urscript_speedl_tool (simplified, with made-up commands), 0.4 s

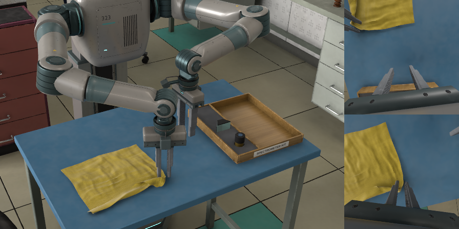R -5 1015 1253, 0 100 0, 99 0 11, 20. L 71 983 1461, 0 100 0, -53 1 85, 55. Base. Camera 1893, 1 54 84, 100 -2 0

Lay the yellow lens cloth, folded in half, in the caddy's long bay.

right: speedl(in_tool([-0.001, -0.007, -0.041, -0.01, -0.01, 0.02]), a=5)
right: rq_move(216)
left: speedl(in_tool([0.000, 0.000, 0.000, 0.00, 0.00, 0.00]), a=5)
left: rq_move(146)
set_base([0.000, 0.000, 0.000])
